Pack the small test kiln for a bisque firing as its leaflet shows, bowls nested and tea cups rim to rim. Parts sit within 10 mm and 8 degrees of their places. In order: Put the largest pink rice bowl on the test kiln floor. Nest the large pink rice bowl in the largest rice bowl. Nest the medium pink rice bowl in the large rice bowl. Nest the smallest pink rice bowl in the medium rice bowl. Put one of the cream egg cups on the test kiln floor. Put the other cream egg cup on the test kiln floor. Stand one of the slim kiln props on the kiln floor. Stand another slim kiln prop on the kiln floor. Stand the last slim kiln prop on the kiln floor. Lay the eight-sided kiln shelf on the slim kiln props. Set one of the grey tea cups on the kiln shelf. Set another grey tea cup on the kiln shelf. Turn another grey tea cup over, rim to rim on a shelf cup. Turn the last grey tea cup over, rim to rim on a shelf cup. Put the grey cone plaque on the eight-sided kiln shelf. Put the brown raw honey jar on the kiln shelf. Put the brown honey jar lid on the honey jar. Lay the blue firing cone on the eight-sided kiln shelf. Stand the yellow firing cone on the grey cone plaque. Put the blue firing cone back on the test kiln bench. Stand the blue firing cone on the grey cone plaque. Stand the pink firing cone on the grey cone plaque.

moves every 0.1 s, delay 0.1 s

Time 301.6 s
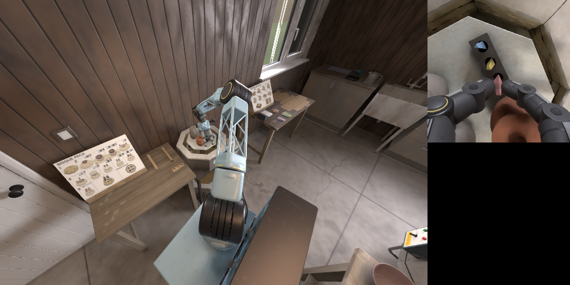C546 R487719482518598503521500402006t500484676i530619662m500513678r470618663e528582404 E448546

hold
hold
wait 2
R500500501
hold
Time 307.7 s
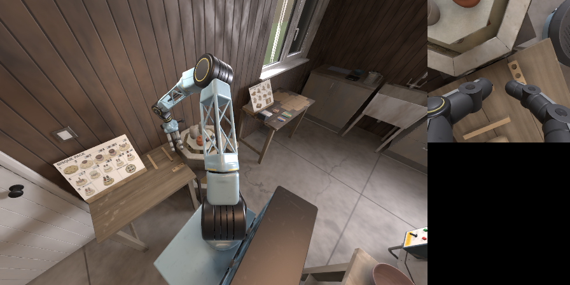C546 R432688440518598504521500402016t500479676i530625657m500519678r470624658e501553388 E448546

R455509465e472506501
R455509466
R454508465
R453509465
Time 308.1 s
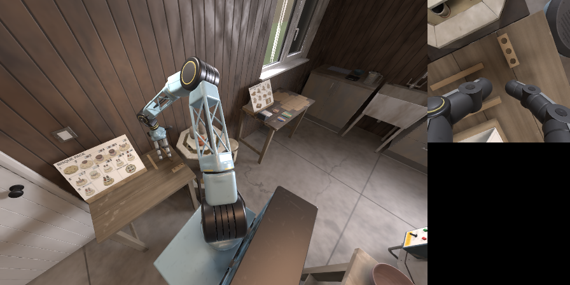C546 R414692426518598504521500402016t500479676i530625657m500519678r470624658e489555388 E448546

R454509465500500501500
R455509465
R455508464
R454508464
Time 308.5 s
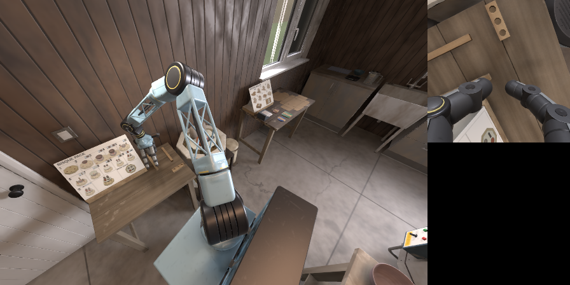C546 R395696411518598504521500402016t500479676i530625657m500519678r470624658e474558386 E448546

R454509465
R454509466
R454509465
R454509464
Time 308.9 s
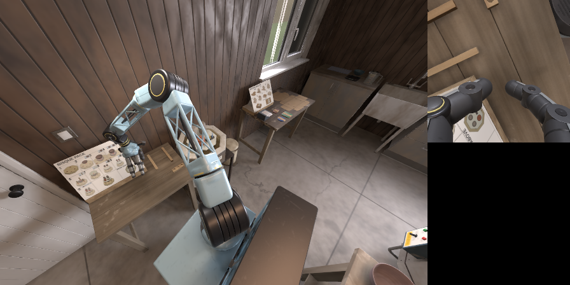C546 R376699397518598504521500402016t500479676i530625657m500519678r470624658e459563383 E448546

R455509465
R455509466
R456508466
R461507469
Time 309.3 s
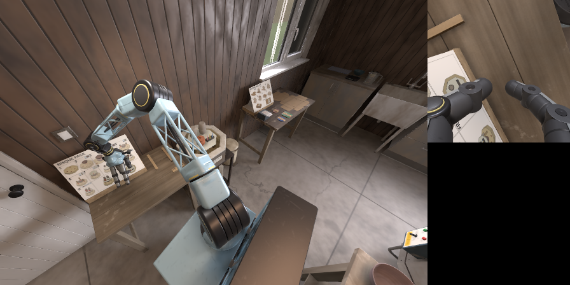C546 R357703383518598504521500402016t500479676i530625657m500519678r470624658e443570377 E448546

R470506476
R482504486
R492501494
hold
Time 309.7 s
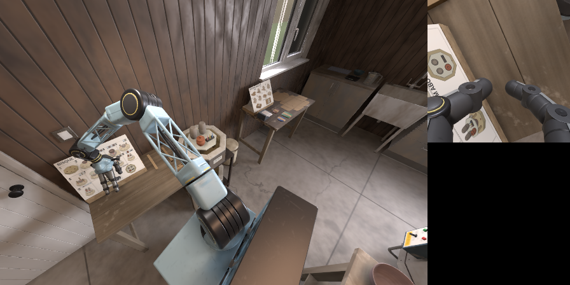C546 R347705374518598504521500402016t500479676i530625657m500519678r470624658e433576372 E448546

hold
hold
hold
hold
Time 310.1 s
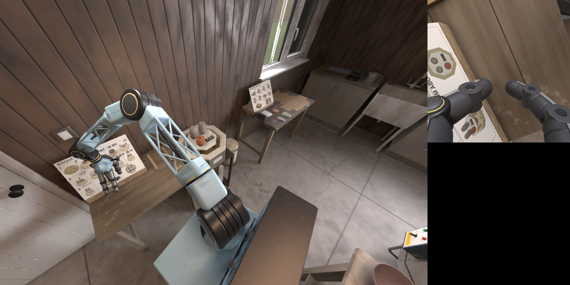C546 R346705374517598504521500402016t500479676i530625657m500519678r470624658e433576372 E448546

hold
hold
hold
hold
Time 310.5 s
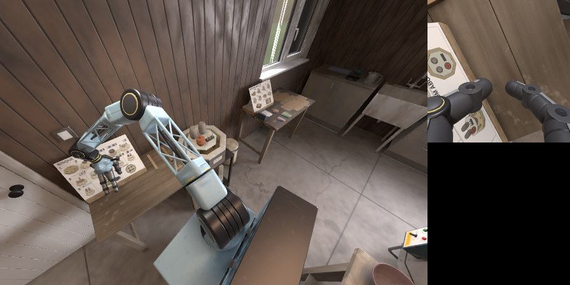C546 R346705374517598504522500402016t500479676i530625657m500519678r470624658e433576372 E448546

hold
hold
hold
hold
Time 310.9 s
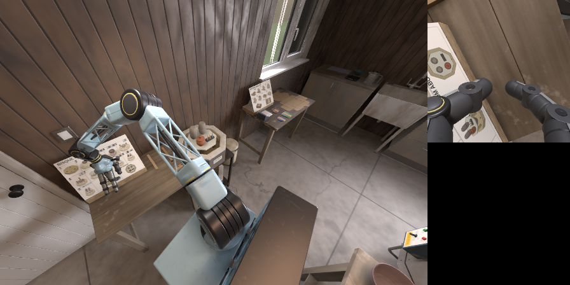C546 R346705374517598504522500402016t500479676i530625657m500519678r470624658e433576372 E448546

done
